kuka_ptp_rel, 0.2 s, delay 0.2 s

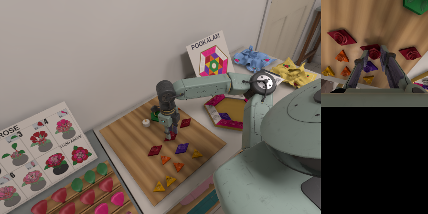R joints 49 112 -72 119 -63 94 41, 594 110 59, 0 0 -100, 55 -83 0, 31. Torso joints 461. Base. Camera 66 314 761, 69 -23 -68, -41 -90 -12

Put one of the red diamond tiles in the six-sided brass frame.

PTP_REL {A1 5.93, A2 -0.67, A3 2.63, A4 1.60, A5 0.94, A6 1.49, A7 -0.72}
GRIP(0.4)
